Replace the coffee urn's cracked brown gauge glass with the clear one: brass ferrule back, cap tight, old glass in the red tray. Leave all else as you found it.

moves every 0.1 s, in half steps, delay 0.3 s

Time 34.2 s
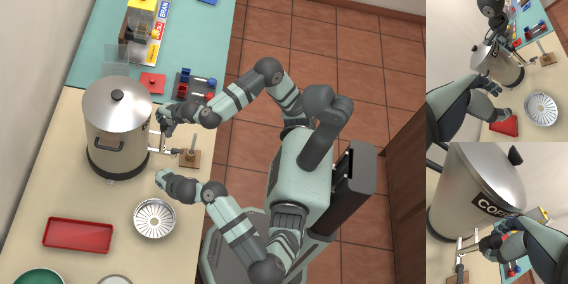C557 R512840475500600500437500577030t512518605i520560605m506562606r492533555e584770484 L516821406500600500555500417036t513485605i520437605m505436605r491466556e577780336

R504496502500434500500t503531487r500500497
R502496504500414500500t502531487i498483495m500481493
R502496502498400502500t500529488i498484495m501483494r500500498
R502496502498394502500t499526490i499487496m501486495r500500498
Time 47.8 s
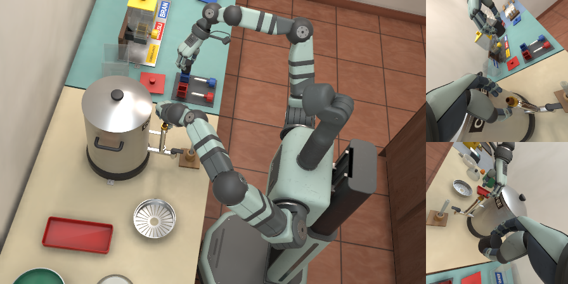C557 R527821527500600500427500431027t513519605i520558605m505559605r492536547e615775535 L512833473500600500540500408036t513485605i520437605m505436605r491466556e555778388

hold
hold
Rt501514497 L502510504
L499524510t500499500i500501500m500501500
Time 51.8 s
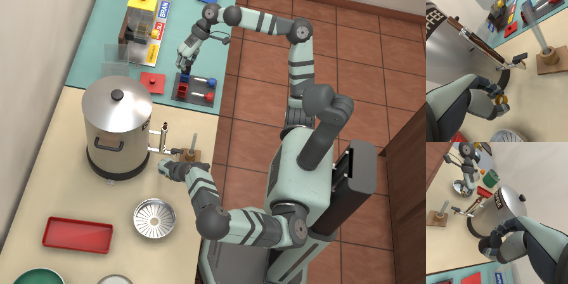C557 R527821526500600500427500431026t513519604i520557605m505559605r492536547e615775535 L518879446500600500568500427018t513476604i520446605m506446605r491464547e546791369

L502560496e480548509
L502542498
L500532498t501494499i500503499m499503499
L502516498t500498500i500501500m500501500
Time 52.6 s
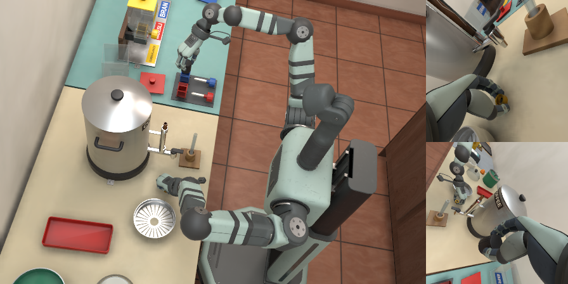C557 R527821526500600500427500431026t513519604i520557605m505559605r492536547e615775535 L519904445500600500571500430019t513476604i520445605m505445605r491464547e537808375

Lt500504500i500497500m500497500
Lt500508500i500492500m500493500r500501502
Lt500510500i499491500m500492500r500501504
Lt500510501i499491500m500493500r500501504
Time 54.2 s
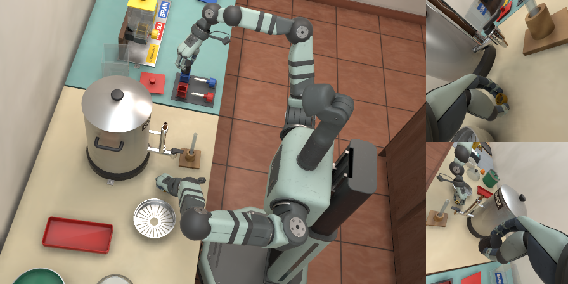C557 R527821526500600500427500431026t513519604i520557605m505559605r492536547e614775535 L518903445500600500572500430027t513479604i520439605m506439605r491466554e537808375

L494430500519492489500t500499500i500501500m500502500r500501500
L490442501527488485500t500497500i500501500m500502500
L490452501531488484500t500502500
L490454503531488484500t500502500
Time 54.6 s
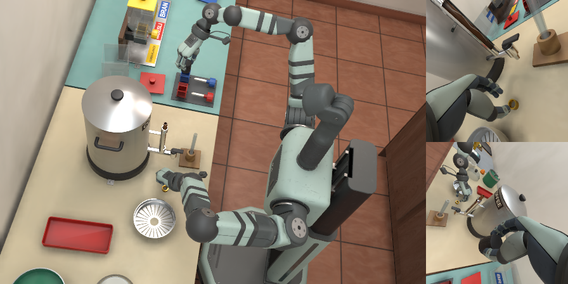C557 R527821527500600500427500431026t512519604i520557605m505559605r492536547e615775535 L518890445503600506573502432024t513478604i520442605m505440605r491466555e540801371

L490454503531488484500e509522450
L490454501531488484500
L492456502531488484500i500499500
L492456504531488484500
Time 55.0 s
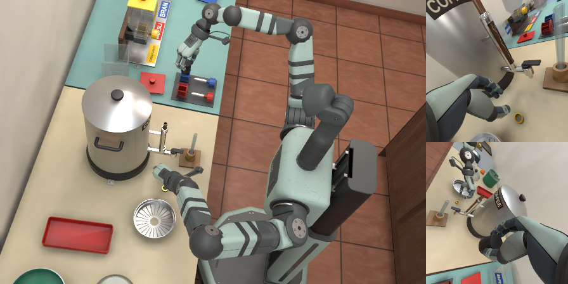C557 R527821526500600500428500431026t512519604i520557605m505559605r492536547e615775535 L516879447513595529580507440025t513479604i520442605m505441605r491467556e543801359

L492456504531488484500
L492456504531486484500
L492458504531486484500
L492458504531488484500
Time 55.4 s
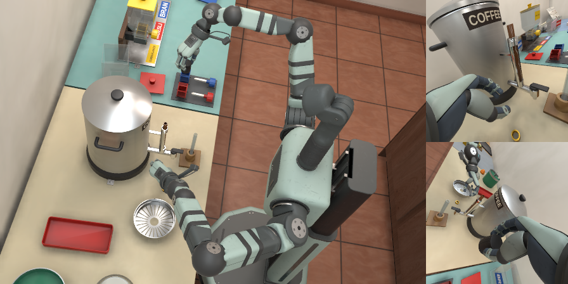C557 R527821526500600500427500431026t512519604i520557605m505559605r492536547e615775535 L514869449520583551586510450026t513480604i520441605m505441605r491467556e546805350

Rt501513497 L492456504531488484500
L494458504529488483500
L494458504529488483500
L492456506531488486500
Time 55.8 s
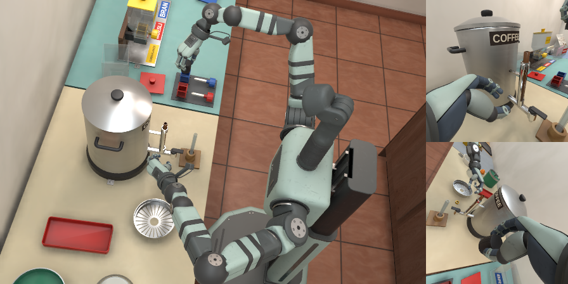C557 R527821526500600500427500431026t512519604i520557605m505559605r492536547e615775535 L512859450524566571592509461026t513480604i520441605m505441605r491467556e548809344

L494458506531488486500
L496460508531488484500
L499468526527488485500
L504480544521490489500
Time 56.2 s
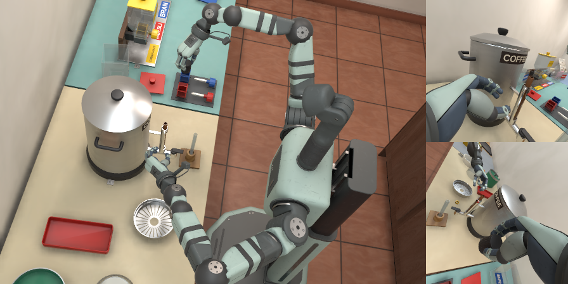C557 R527821526500600500427500431026t512519604i520557605m505559605r492536547e615775535 L509850452523546586596505472026t513480604i520441605m505441605r491467556e549812340

L507494548512494493500e474516535
L510504541506498498500e478514531
L507504520502500500500
hold
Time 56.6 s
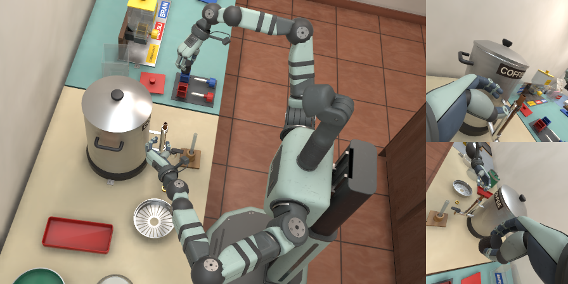C557 R527821526500600500427500431026t512519604i520557605m505559605r492536547e615775535 L509843459519527594598500480026t513480604i520441605m505441605r491467556e546815343

hold
hold
hold
hold
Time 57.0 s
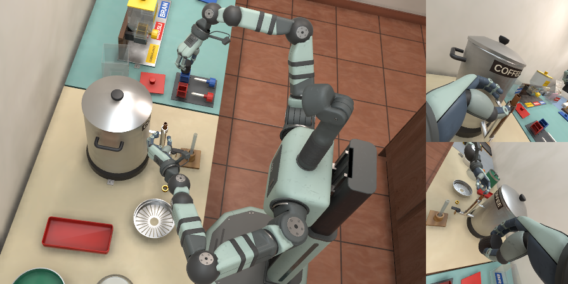C557 R527821526500600500427500431026t512519604i520557605m505559605r492536547e615775535 L510844463519526595598500480026t513480604i520441605m505441605r491467556e544816347

hold
Rt502513497 L503500512t500499500i500501500
L505500526t500494499i500503499m500503499r500499499
L506500534t500499500i500501500m500501500r500499500
L506500536t500496500i500502500m500502500r500500499
L508498534t500500501r500500501
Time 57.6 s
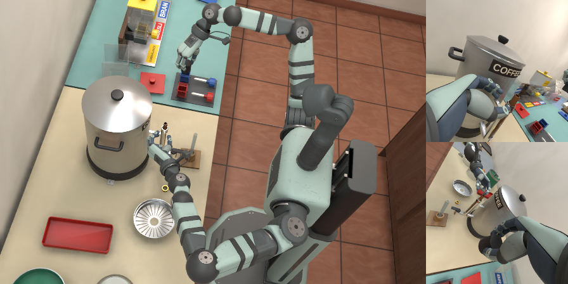C557 R527821526500600500427500431026t513519604i520557605m505559605r492536547e615775535 L510844465519526595598500480025t513479604i520442605m505441605r491467556e543816348

L509498526t500497500i500504500m500504500
L505498514t500496500i500504500m500504500
Lt500496500i500504500m500504500
Lt500496500i500504500m500504500
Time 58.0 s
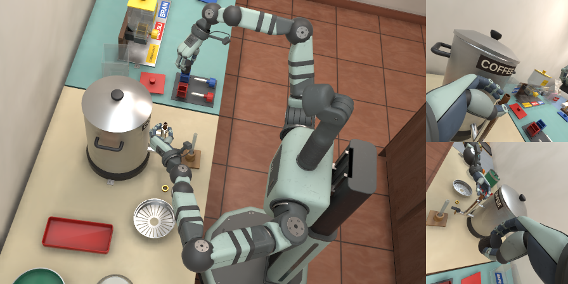C557 R527821526500600500427500431026t514519605i520557605m505559605r492536547e615775535 L511844473519526595598500480020t513476604i520444605m505444605r491466555e540816355

Lt500496500i500504500m500504500
Lt499500500i500501500m499500500
Lt500496498i500501499m500502499r500500499
Lt501491497i499503499m500504498r500500497
Lt501489496i499505498m500505497
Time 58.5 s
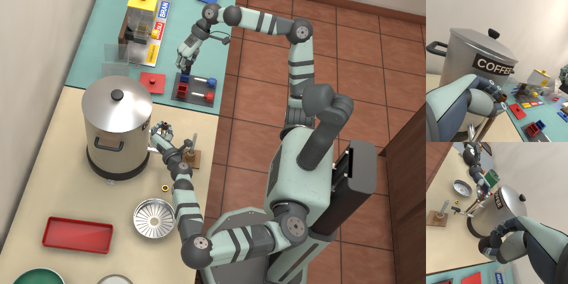C557 R527821526500600500427500431026t514519605i520557605m505559605r492536547e615775535 L511844474519526595598500480011t513472605i520449605m506448606r491466556e539815357

Rt500513497 Lt501490497r500500498
Lm499505498r500500498
L502496498r500500498
L502482498r500500498
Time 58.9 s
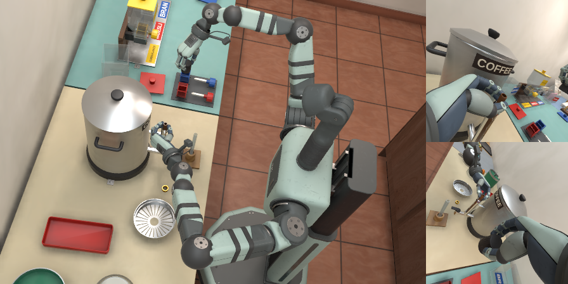C557 R527821526500600500427500431026t514519605i520557605m505559605r492536547e615775535 L511844474519526595598500480009t513471604i520449605m505448605r491466553e539815357

L502462498r500500498
L504440496
L504424498r500499498
L502416498
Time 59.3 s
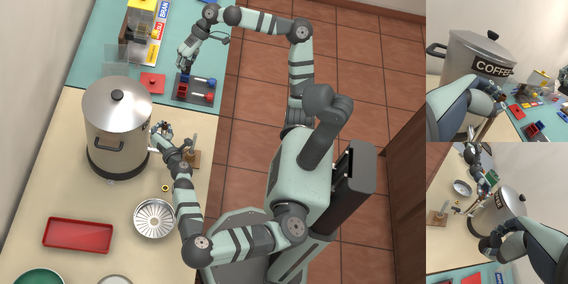C557 R527821526500600500427500431026t513519605i520557605m505559605r492536547e615775535 L511842475519526595598500480009t513471604i519449605m505449605r491466551e539815357

L502412498e516458499
L502412498r500499498e516462501
L502412498
L504414498
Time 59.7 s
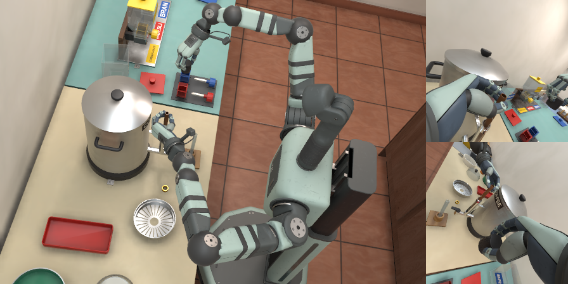C557 R527821526500600500427500431026t513519605i520557605m505559605r492536547e615775535 L511826474519526595598500480009t513471604i519449605m505449605r491465549e542805356

Rt499513497 L504418492498500500500
L510438470494500502500
L517462443492500504500
L522494419490500503500
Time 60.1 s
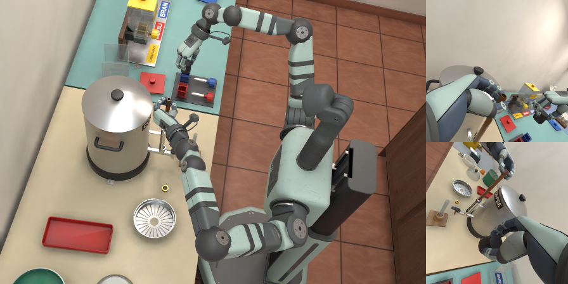C557 R527821526500600500427500431026t513519605i520557605m505559605r492536547e615775535 L511807474519526595598500480009t513471604i519449605m505449605r491464547e547796357

L521520407486500503500
L505532406484500503500
L483534411484500503500e523532443
L454530423486500503500
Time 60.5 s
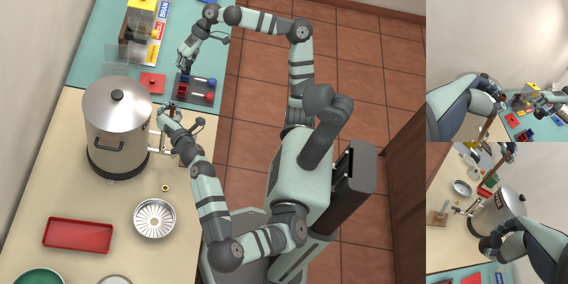C557 R527821526500600500428500431026t512519604i520557605m505559605r492536547e615775535 L515802461519533593598500480009t513471604i519449605m505449605r491464547e554792348

L429524438488500503500
L419522450490502501500
L414520453490500501500
L416524456490500503500
